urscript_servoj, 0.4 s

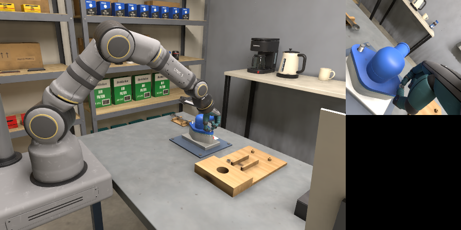R joints 30 34 24 94 -13 18 -4, 595 -72 893, 0 0 -100, 100 2 0, 3, tips 15 28 90, 15 49 93, 5 37 62. Torso joints 513. Base. Camera -43 -661 1266, 57 75 -34, 80 -60 2
servoj([0.5274, 0.5999, 0.4193, 1.6421, -0.2346, 0.3156, -0.0661])
rq_move(246)
set_thumb([0.015, 0.028, 0.090])
set_index([0.015, 0.049, 0.093])
set_middle([0.005, 0.037, 0.062])
set_torso([0.513])
set_base([0.000, 0.000, 0.0000])

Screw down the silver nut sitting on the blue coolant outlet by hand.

servoj([0.5261, 0.5994, 0.4181, 1.6444, -0.2351, 0.3132, -0.0648])
rq_move(229)
set_thumb([0.010, 0.025, 0.090])
set_index([0.020, 0.053, 0.092])
set_middle([0.005, 0.037, 0.061])
set_base([0.000, 0.000, 0.0001])
